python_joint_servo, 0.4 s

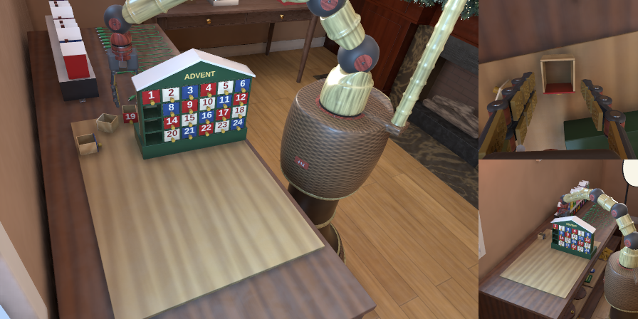R joints 45 43 27 50 0 60 73, 569 -538 100, -1 0 -100, -88 47 1, 59. Torso joints 275. Camera 1095 444 778, -58 -48 -65, -70 70 11
arm.servo_j([0.785, 0.743, 0.476, 0.866, -0.004, 1.055, 1.273])
arm.gripper.move(0.059)
torso.move(0.275)

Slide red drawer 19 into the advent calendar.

arm.servo_j([0.795, 0.786, 0.493, 0.857, 0.000, 1.003, 1.261])
